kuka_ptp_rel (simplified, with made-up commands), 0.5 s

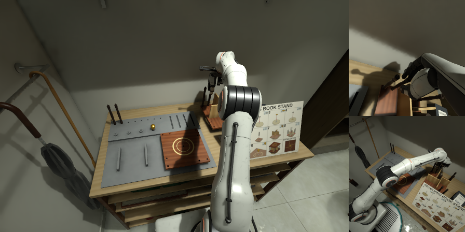R joints 22 43 58 -11 49 -15, 828 -279 1015, 0 0 -100, 94 -34 0, 20, tips 22 46 176, 34 87 178, 9 87 178, -14 58 93, -30 56 83. Torso joints 495. Base. Camera 24 139 1568, 72 -14 -67, -19 -98 0

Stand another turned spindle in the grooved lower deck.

PTP_REL {A1 0.02, A2 -0.29, A3 -5.67, A4 -2.21, A5 7.08, A6 -1.88}
GRIP(27.9)
SET_thumb({thumb_x -0.1, thumb_y -3.8, thumb_z 0.0})
SET_index({index_x 0.0, index_y 3.9, index_z 0.0})
SET_middle({middle_x 0.0, middle_y 3.6, middle_z 0.0})
SET_little({little_x -0.5, little_y -1.2, little_z 1.3})
